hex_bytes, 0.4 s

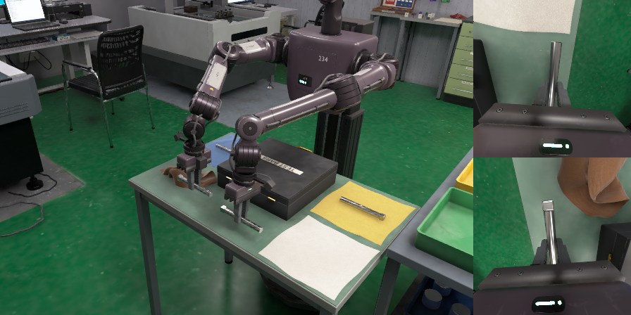R -134 726 1126, -3 100 -4, 68 5 74, 18. L 20 738 967, -7 99 -8, -67 -10 -73, 18. Base. Camera 797, 1 48 88, 100 -1 0

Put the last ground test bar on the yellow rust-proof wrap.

91C85F6C3800800800EB996477A6CA800800800EBA800800800
